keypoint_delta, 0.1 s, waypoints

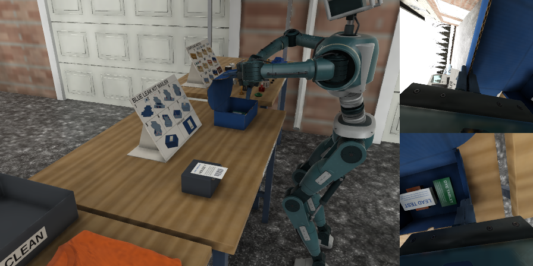R 267 569 1716, -13 99 6, 41 0 91, 0. L 131 416 1609, -89 20 42, 19 98 -8, 2. Base. Camera 666, 0 42 91, 100 1 0

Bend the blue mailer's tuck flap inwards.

R500507501500501496504501504 L496522503493468501498476499 B500500500
